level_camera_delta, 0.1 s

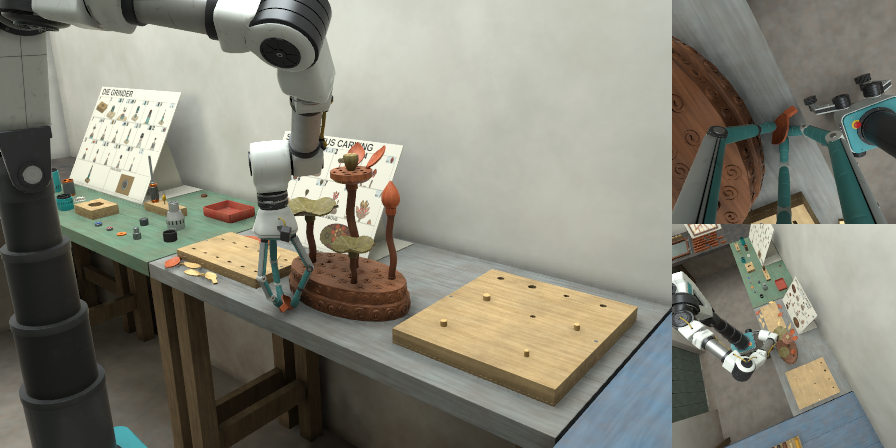R -128 529 1130, 3 100 -1, -98 3 18, 11, tips 0 -20 199, 4 3 199, -8 5 199. Base. Camera 543, -1 31 95, 100 4 0

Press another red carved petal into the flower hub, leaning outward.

R500500500500500500499t500500500i501500500m503498500
